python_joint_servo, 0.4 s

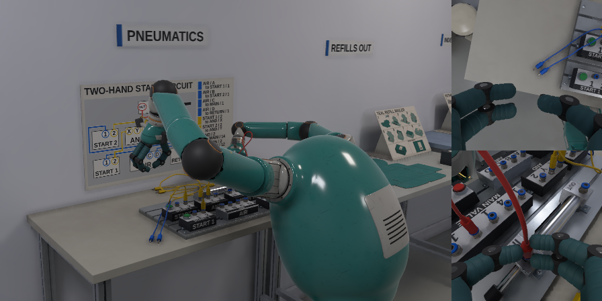R joints 100 66 -69 79 142 -87 -1, 502 -137 934, -41 65 -64, 84 54 1, 6, tips 0 -13 130, 12 11 131, -12 11 131. L joints 106 129 -48 121 -61 95 -63, 347 421 1102, 28 0 -96, 0 -100 0, 21, tips 0 20 130, 12 -19 131, -12 -18 130. Torso joints 390. Base. Camera -709 1297 1489, 64 -73 -24, -75 -66 2
right.servo_j([1.737, 1.154, -1.205, 1.370, 2.474, -1.516, -0.011])
right.gripper.move(0.006)
right.move_thumb(0.000, -0.013, 0.130)
right.move_index(0.012, 0.011, 0.131)
right.move_middle(-0.012, 0.011, 0.131)
left.servo_j([1.845, 2.255, -0.841, 2.105, -1.057, 1.662, -1.101])
left.gripper.move(0.021)
left.move_thumb(0.000, 0.020, 0.130)
left.move_index(0.012, -0.019, 0.131)
left.move_middle(-0.012, -0.018, 0.130)
torso.move(0.390)
base.move(0.000, 0.000, 0.000)

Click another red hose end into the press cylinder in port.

right.servo_j([1.744, 1.153, -1.200, 1.342, 2.477, -1.542, -0.018])
right.gripper.move(0.016)
right.move_thumb(0.000, -0.018, 0.130)
right.move_index(0.012, 0.016, 0.131)
right.move_middle(-0.012, 0.016, 0.131)
left.servo_j([1.844, 2.254, -0.841, 2.106, -1.058, 1.662, -1.101])
left.move_middle(-0.012, -0.017, 0.130)
